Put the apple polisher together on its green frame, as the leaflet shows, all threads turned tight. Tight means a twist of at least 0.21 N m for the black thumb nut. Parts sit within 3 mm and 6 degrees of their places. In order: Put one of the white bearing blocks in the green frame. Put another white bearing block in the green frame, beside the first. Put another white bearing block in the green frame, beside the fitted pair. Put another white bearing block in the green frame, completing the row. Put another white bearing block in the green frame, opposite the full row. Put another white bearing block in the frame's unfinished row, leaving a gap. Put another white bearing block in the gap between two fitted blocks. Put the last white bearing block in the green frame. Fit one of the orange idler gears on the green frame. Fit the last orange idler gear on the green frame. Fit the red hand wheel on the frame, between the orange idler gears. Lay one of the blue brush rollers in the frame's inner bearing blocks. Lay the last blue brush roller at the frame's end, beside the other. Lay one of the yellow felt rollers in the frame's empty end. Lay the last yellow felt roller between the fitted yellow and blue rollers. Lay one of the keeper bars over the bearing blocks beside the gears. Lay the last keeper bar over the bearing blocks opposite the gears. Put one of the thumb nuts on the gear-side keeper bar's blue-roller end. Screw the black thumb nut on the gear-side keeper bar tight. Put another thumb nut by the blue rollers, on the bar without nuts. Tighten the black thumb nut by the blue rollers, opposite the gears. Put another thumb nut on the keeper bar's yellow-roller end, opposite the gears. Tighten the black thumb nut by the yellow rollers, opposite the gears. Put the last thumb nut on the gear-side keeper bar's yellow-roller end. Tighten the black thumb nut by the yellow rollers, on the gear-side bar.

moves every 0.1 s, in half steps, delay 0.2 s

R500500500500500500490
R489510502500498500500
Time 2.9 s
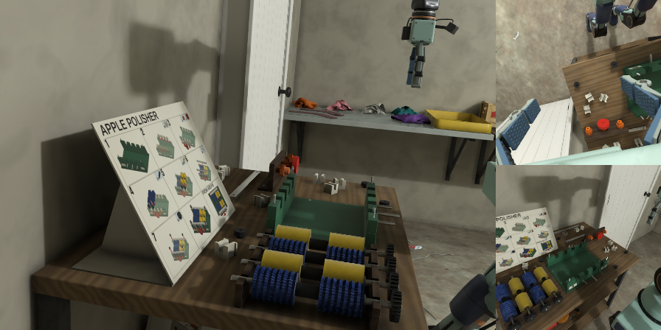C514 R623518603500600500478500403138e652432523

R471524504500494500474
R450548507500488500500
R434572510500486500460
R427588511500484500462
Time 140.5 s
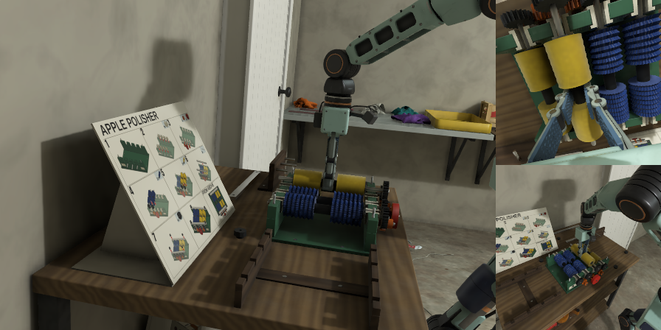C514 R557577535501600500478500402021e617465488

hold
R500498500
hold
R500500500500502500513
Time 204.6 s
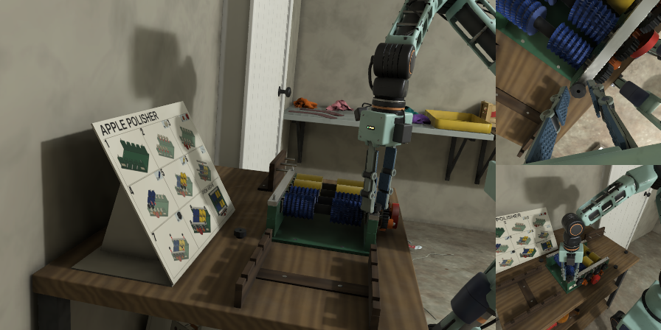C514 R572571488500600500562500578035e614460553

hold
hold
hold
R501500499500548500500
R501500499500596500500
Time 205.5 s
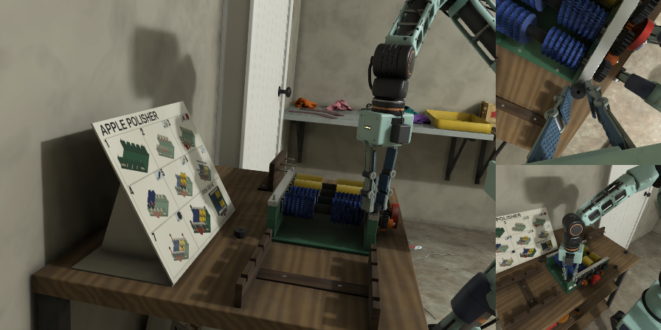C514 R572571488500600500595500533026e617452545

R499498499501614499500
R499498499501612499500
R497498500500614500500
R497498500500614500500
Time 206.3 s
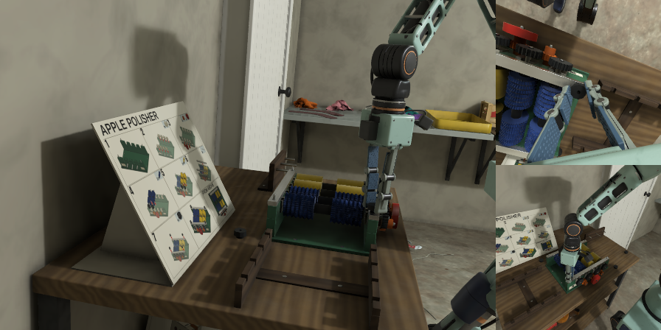C514 R573571487500600500518500402026e624442526

R496498501500614500500
R496498501501614501500e509492474
R496498501501614501500
R496498501500612500500
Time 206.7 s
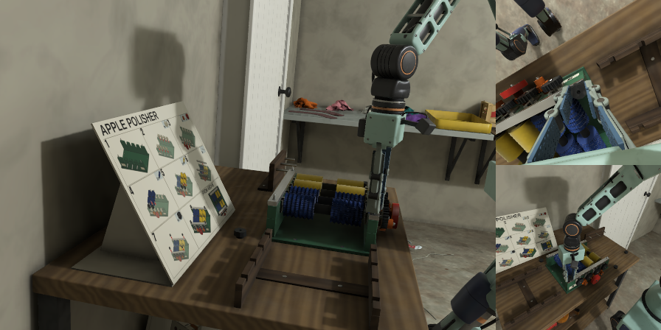C514 R573571487501600500437500422026e626439519

R496498501500614500500
R497498503500614500500
R497498503500614500500
R497498503501612499500
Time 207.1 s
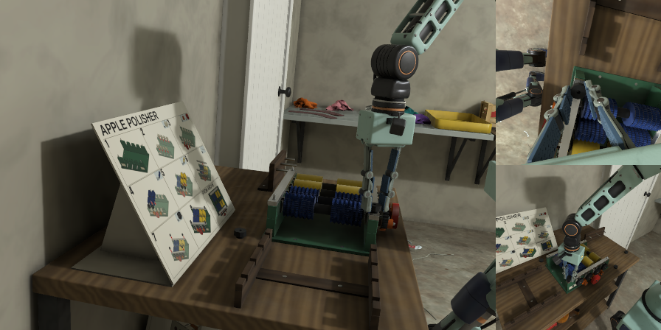C514 R573571487500600499400500497026e628438513

R497498503501612499500e504498483
R497498503500606500510
R497498503500566500500
R497498503500524500500
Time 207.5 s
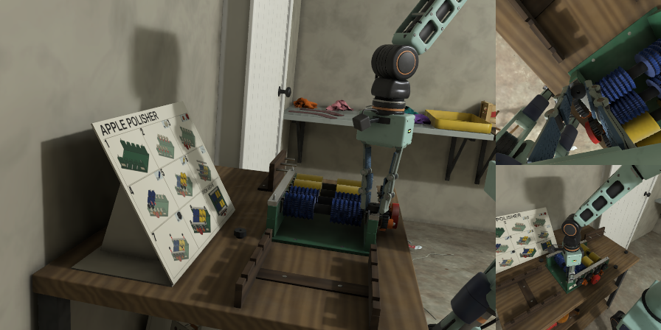C514 R573572487500600500431500573026e629438509

hold
R503500500501492499500
R501500499501450499500
R500502500500408500500
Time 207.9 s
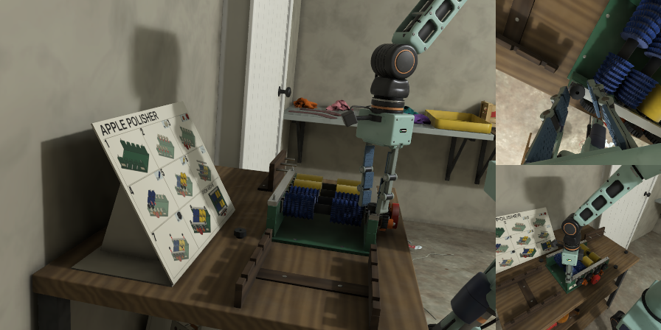C514 R572571488500600500447500585036e630438508

R500502500500390500500
R500500500500386500500
R500500500501384501500
R500500500500386500500
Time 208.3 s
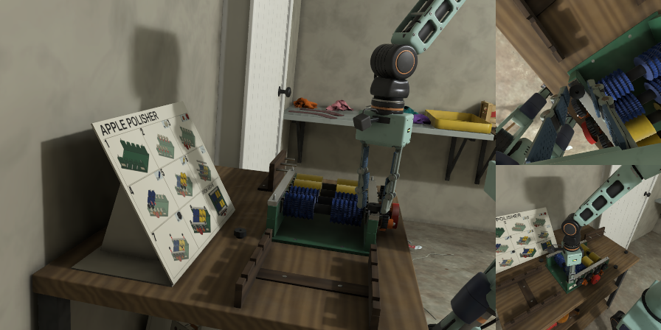C514 R572571487500600500406500534036e628438511

R501500499500386500500
R500500500500386500500
R501500501500384500500e491506532
R500500500500386500500
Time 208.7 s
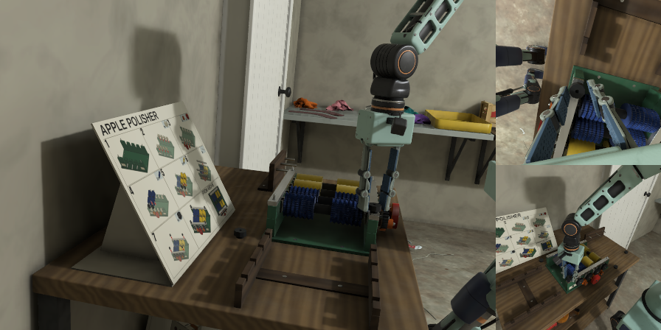C514 R572571487500600500413500451036e627439516

R500500500500388500500
R500500500500386500500
R500500500500386500500e488512538
R500500500500386500500
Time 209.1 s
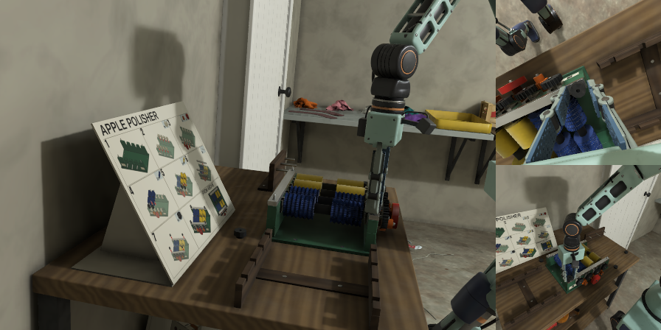C514 R572571487500600500480500402036e625440522

R500502500500388500500
R500502500500386500500
R501500501500386500500e485522546
R500500500500386500500
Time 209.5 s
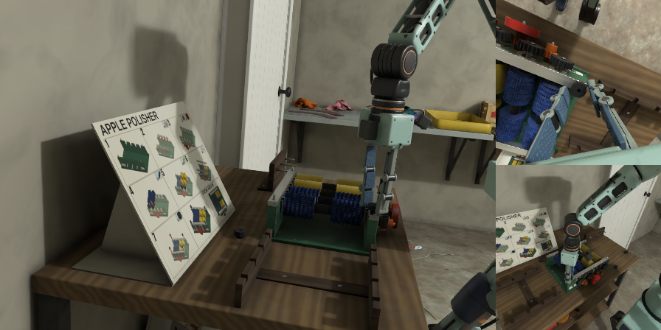C514 R572571487500600500562500421036e622444531

R500500500500386500500
R500500500500386500500e482532549
R501502499500386500500
R500502500500386500500
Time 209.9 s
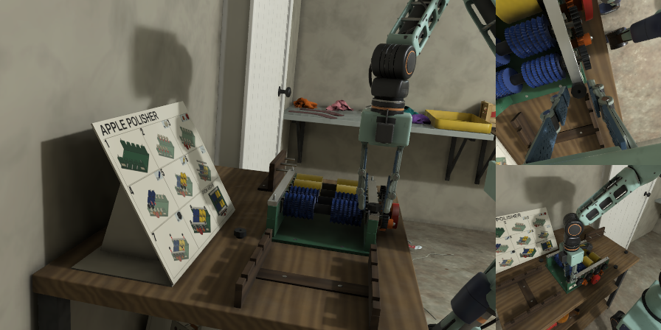C514 R572571487500600500600500495036e619450541

R500500500500386500500
R500500500500392500482e482540546
R500500500500434500500
R500502500500478500500
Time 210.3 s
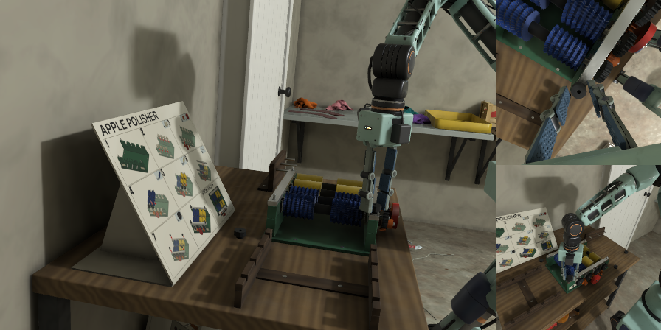C514 R572571487500600500569500572036e614458551

hold
hold
hold
R501500499500548500500
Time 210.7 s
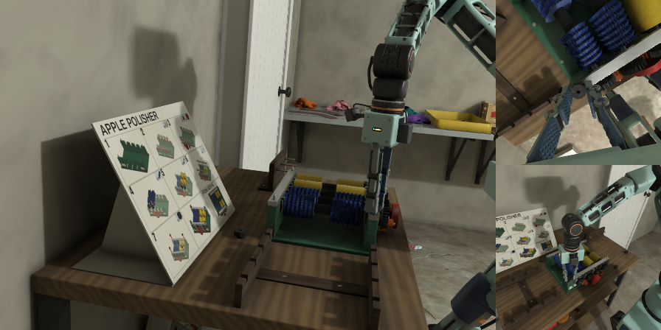C514 R572571488500600500554500584026e614459552

R500500500500596500500
R500500500500612500500e519460459
R500500500500614500500
R500500500500614500500
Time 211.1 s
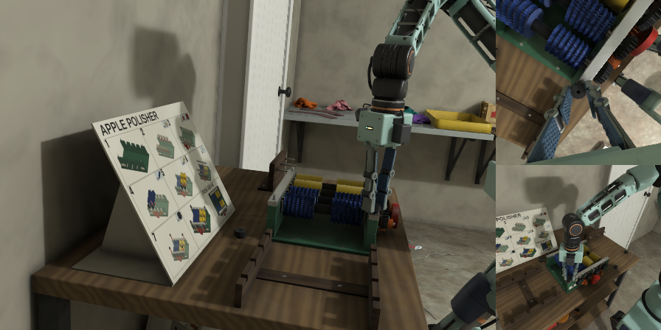C514 R572571488500600500591500542026e617453546

R499500499500614500500
R499500499501614499500e515474454
R499500499501614499500
R497500500500614500500
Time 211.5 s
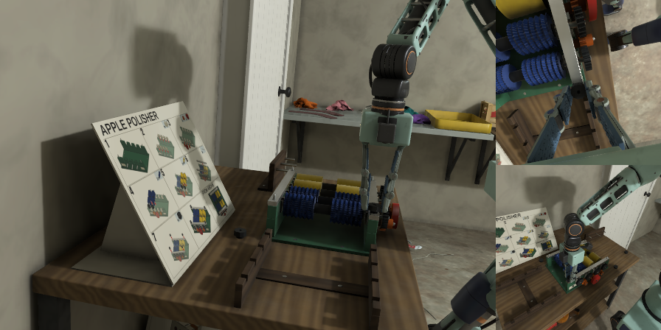C514 R573571488500600500591500459026e621446536

R497500500500614500500
R497500500500614500500e511486464
R497500500500614500500
R497500500500614500500
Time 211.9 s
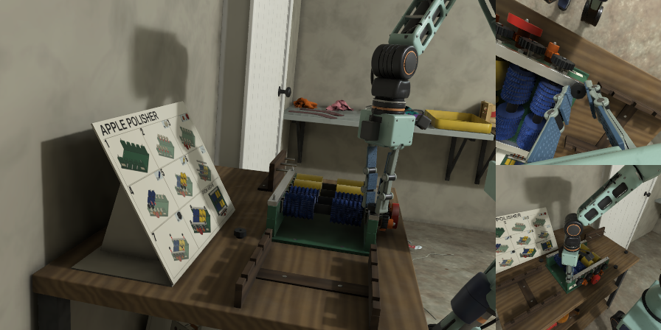C514 R573571487500600500529500404026e624442526

R496500501500614500500
R496500501500614500500
R496498501500614500500e507494475
R496498501500616500500
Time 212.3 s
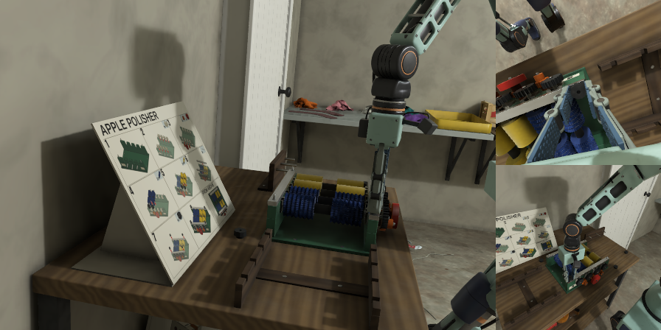C514 R573571487500600500447500415026e626439519

R496498501500614500500
R496498501501612501500
R496498501501614501500
R497498503500614500500
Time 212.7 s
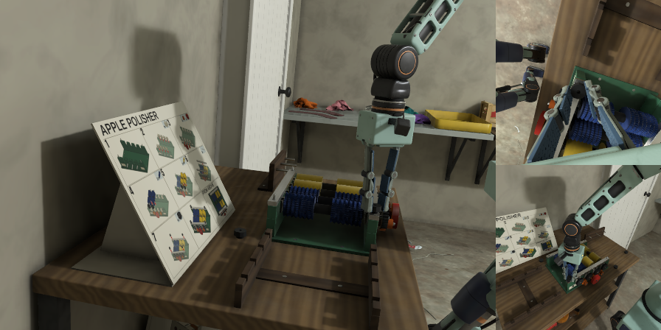C514 R573572487500600499401500485026e628438513

R497498503500614500500e504500483
R497498503501614499500
R497498503501606499510
R497498503500568500500
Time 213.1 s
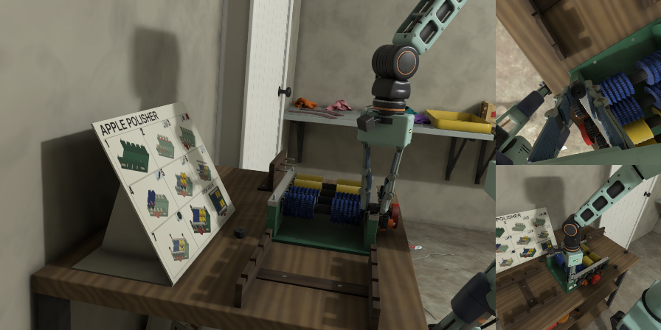C514 R573572487500600500424500565026e629438509

hold
hold
R501502499501492499500
R501502499501452499500
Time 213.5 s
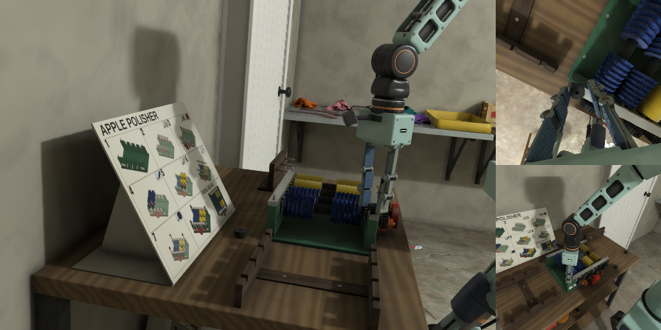C514 R572571488500600500447500585036e630437507

R501502499500408500500
R500500500500390500500
R501500501500386500500
R500500500500386500500e493504528
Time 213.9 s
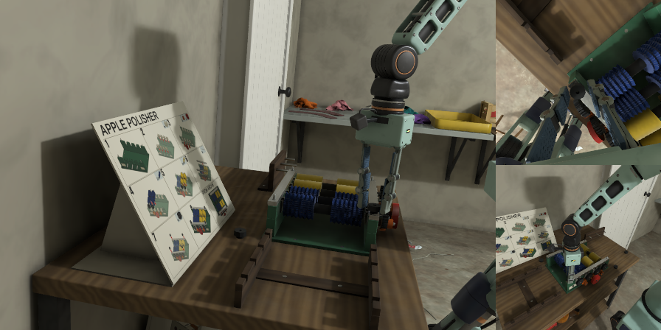C514 R572571487500600500410500543036e629438509

R500500500500384500500
R499500501501384501500
R500500500500386500500
R501500499500386500500
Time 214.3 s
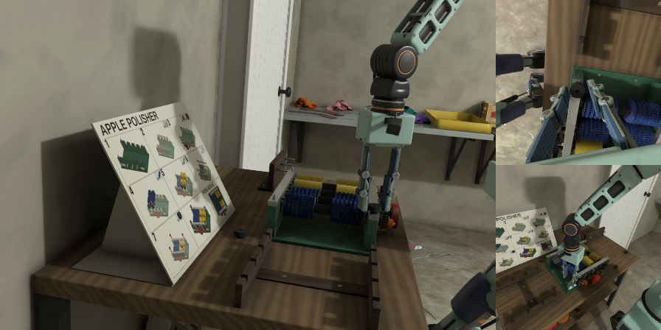C514 R572571488500600500408500460036e628439515

R500500500500386500500e490508533
R500500500500386500500
R499500501500386500500
R500502500500386500500
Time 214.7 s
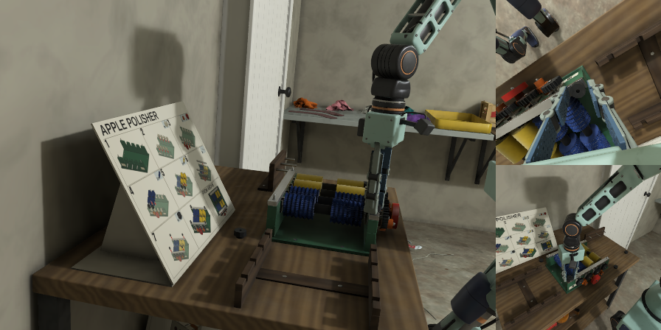C514 R572571487500600500470500405036e626440521

R501502499500384500500e486514539
R501500499500386500500
R500500500500386500500
R501500501500388500500e483522544
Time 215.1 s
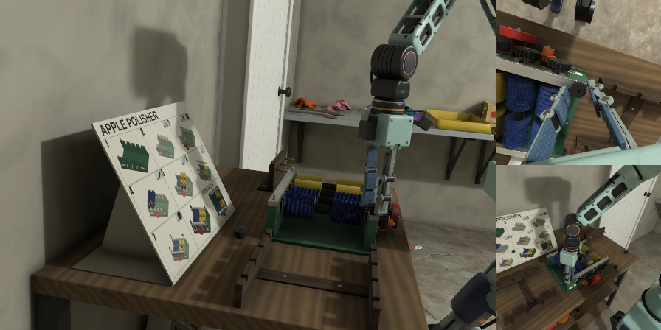C514 R572571487500600500553500415036e623443529

R500500500500388500500
R500502500500386500500
R500502500500386500500e482532549
R500500500500388500500
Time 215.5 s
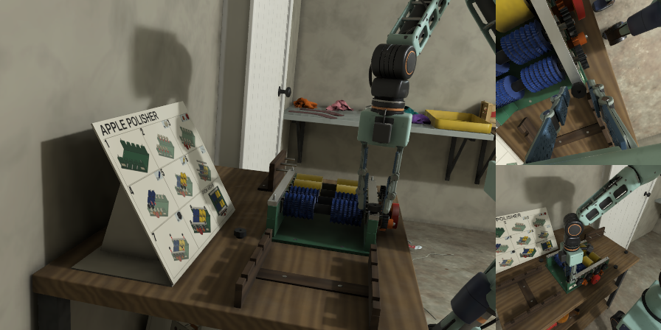C514 R572571487500600500599500485036e619448538

R500500500500386500500
R501500499500386500500
R500502500500394500482e480540544
R500502500500434500500
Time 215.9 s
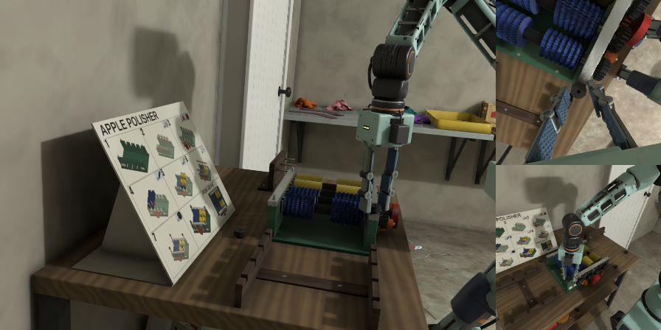C514 R572571487500600500576500565036e615455548

R500500500500476500500
R500500500500496500500
hold
hold
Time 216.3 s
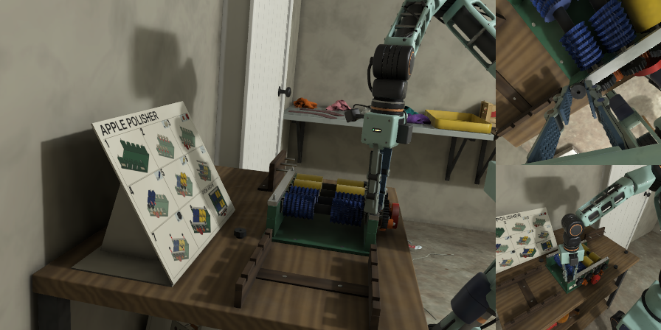C514 R572571487500600500554500584027e614459552

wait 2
R500500500500546500500
R500500500500592500500
R500500500500608500500e519462461
R500498500500606500500
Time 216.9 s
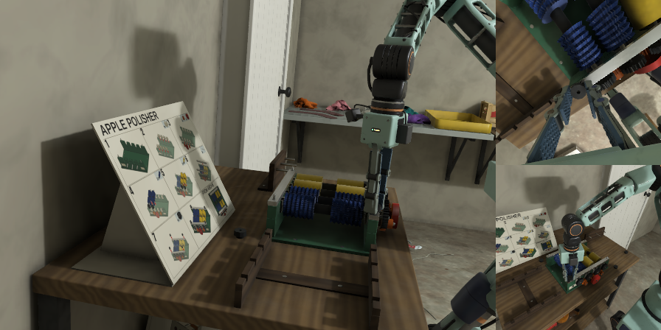C514 R572572488500600500572500569026e615455548

R500498500500608500490
R499498499501608501500
R499498499501608499500e514474455
R499498499500608500500
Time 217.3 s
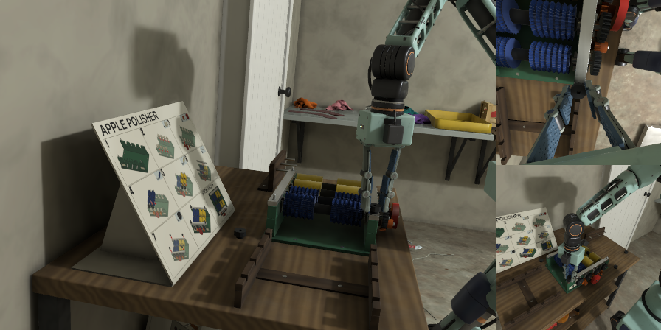C514 R573572488500600499600500495026e620448538

R497498500500610500500
R497498500500608500500
R497498500500608500500e512486465
R497498500500608500500
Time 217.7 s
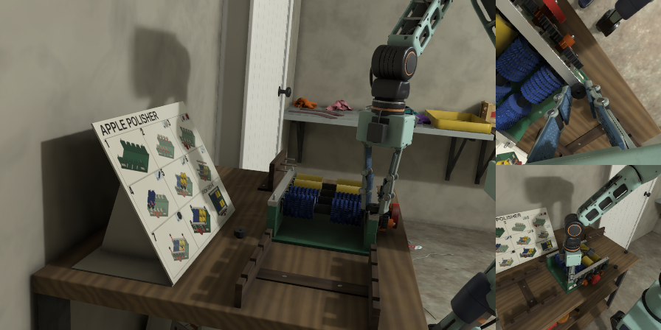C514 R573572488500600500565500424026e623443529

R497498500500608500500
R496498501500608500500
R496498501500608500500
R496498501500608500500
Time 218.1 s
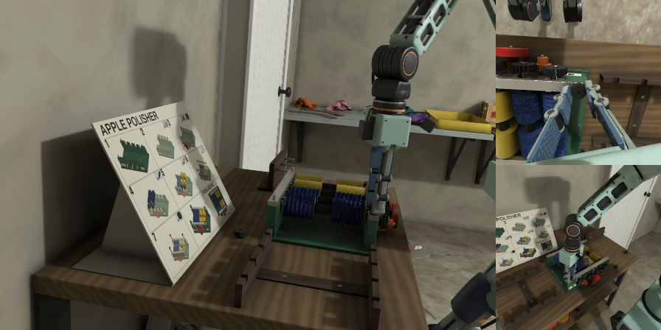C514 R573572487500600500490500401026e625440522

R496498501500608500500e507494478
R496498501500604500500
R496498501500584500500
R496498501501564501500
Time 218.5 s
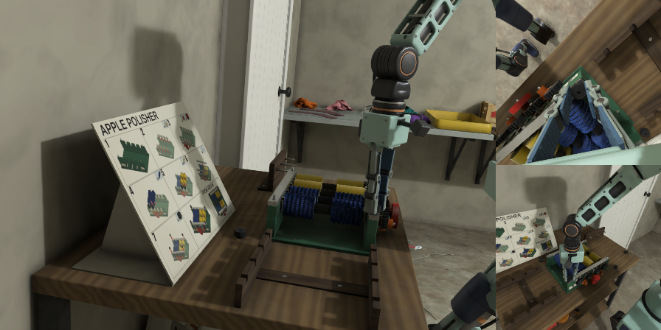C514 R573572487500600500421500439026e627439516

R496498501501552501500
R497498503501550501500
R497498503500550500500
R497498503500552500500
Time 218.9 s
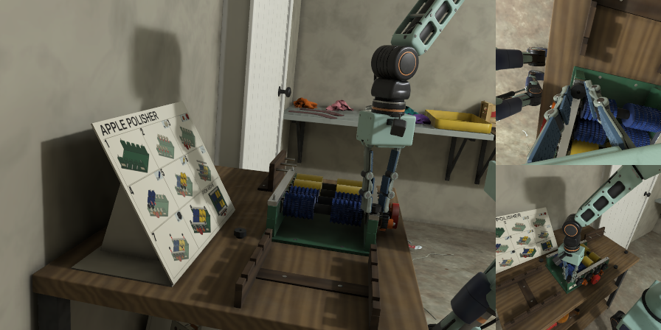C514 R573572487500600500402500482026e628438513

R497498503500552500500
R496498501501550501500
R500500500500490500500
hold
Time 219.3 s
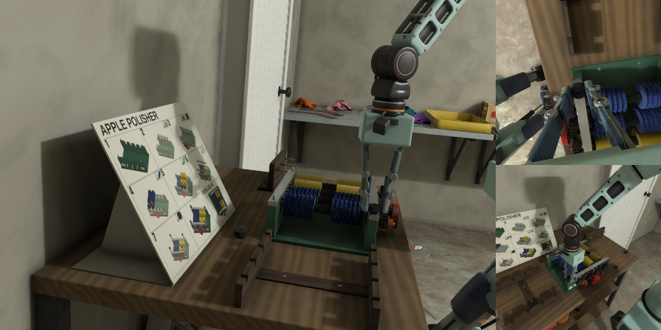C514 R573572487500600500402500520027e629438510

hold
hold
hold
R499500501500496500510
hold
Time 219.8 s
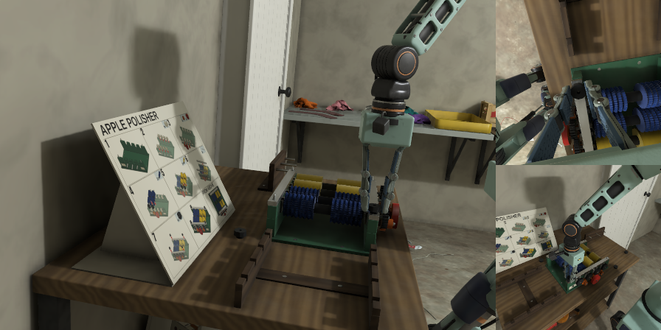C514 R573572487500600499401500512026e628438511

hold
hold
R503494500
R503472500500492500500
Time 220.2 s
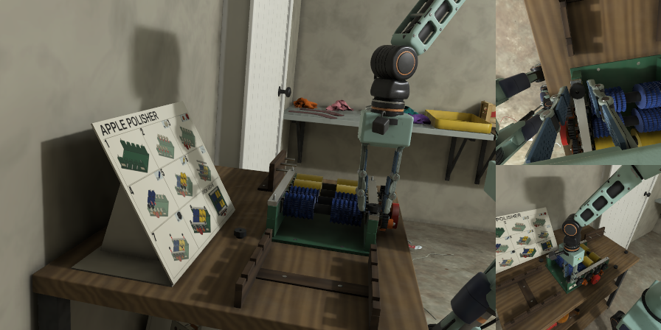C514 R572572487500600499401500511036e628438511

R494448502500480500500
R470440505500450500500
R442450507500424500500
R410472510500408500500
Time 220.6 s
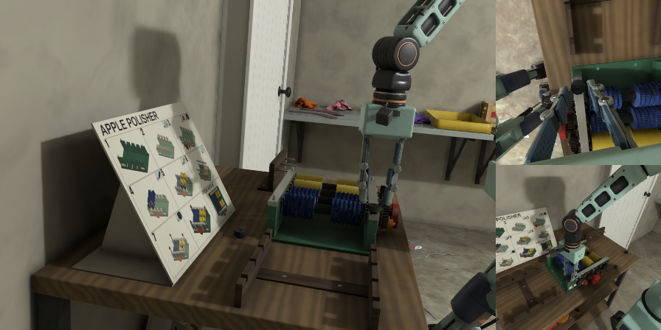C514 R571564488500600499400500499036e633436512

R389492513501402501500
R377506515501402501500e406556538
R374510515501402501510e401568540
R373514517501402501500e405578534
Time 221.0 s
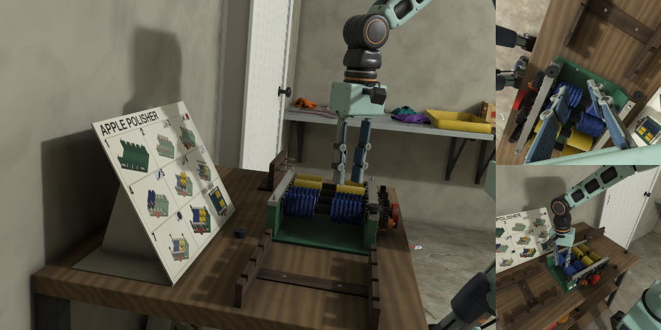C514 R551559490500600499423500436036e618444519

R377520515500400503500
R383530513500400503500
R393542512500402503500
R406560509500402503500
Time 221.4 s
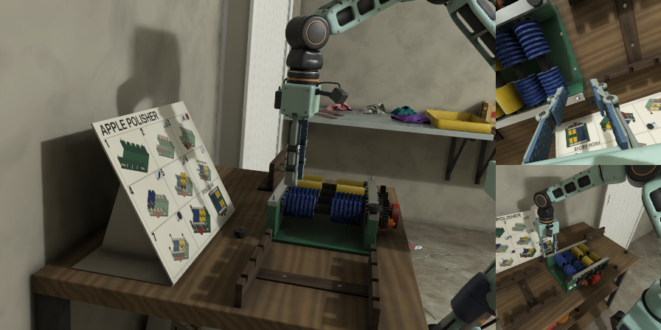C514 R524562494501600500487500401046e597463525

R424574508500406503500
R453574504500426503500
R479562500501450504500
R493534495501474504500
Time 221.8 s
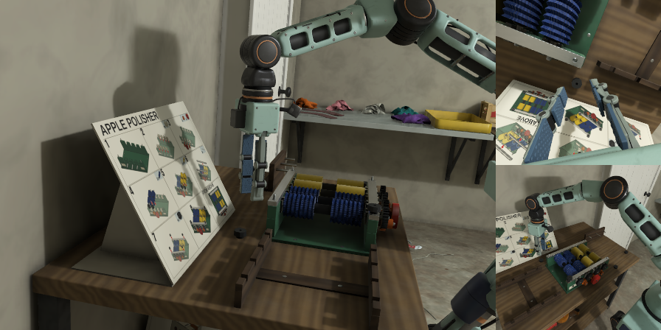C514 R506575497502600499553498415046e584484524

hold
hold
hold
R500526500500512500500
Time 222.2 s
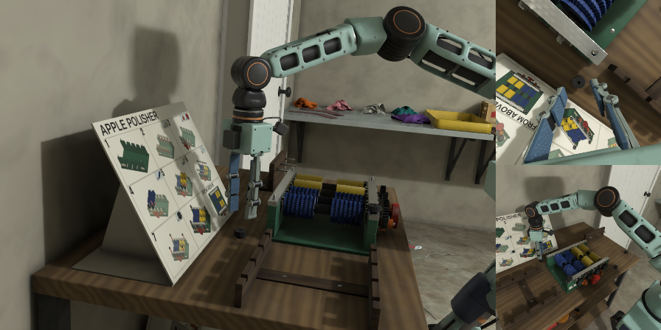C514 R504582496500600500567500426046e583486524

R500552500500520500500
R501560499500516500500e489530502
R501546499500510500500
R500526500
